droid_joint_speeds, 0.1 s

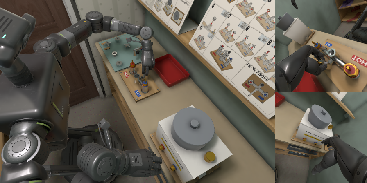R joints 86 82 -58 138 -103 86 -125, 361 -293 237, 0 0 -100, 100 0 0, 96, tips 15 -12 123, 21 106 124, 4 106 125, -13 107 122, -28 104 102. L joints 86 53 -87 81 122 -75 -75, 489 247 91, -1 0 -100, 12 99 0, 15, tips 22 -30 123, 24 -58 124, 5 -63 124, -10 -43 56, -22 -42 51. Torso joints 259. Base. Camera 347 -406 834, 8 56 -82, 99 -17 -2

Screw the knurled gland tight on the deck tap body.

[0.00, 0.00, 0.00, 0.01, 0.00, 0.00, 0.00, 0.00, 0.000, 0.000, 0.000, 0.000, 0.000, 0.000, 0.000, 0.000, 0.000, 0.000, 0.000, 0.000, 0.000, 0.000, 0.000, 0.00, 0.01, 0.00, 0.01, 0.00, 0.00, 0.00, 0.99, 0.028, 0.128, 0.070, 0.009, -0.053, 0.018, 0.000, -0.055, 0.031, 0.000, 0.000, 0.000, 0.000, 0.000, 0.000, 0.000, 0.000, 0.000, 0.00]
